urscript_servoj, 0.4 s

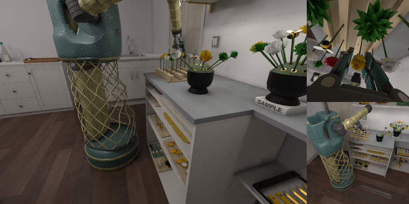R joints 108 0 60 98 88 91 -26, 685 103 1044, 29 -51 -81, 87 49 0, 33. Torso joints 785. Base. Camera 734 -1091 1146, -22 89 -40, 97 23 -1
servoj([1.8778, 0.0074, 1.0401, 1.7120, 1.5394, 1.5824, -0.4579])
rq_move(179)
set_torso([0.785])
set_base([0.000, 0.000, 0.0000])

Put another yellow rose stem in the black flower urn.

servoj([1.9281, 0.0508, 1.0617, 1.7044, 1.5888, 1.6121, -0.5713])
rq_move(181)
set_base([0.000, 0.000, -0.0003])
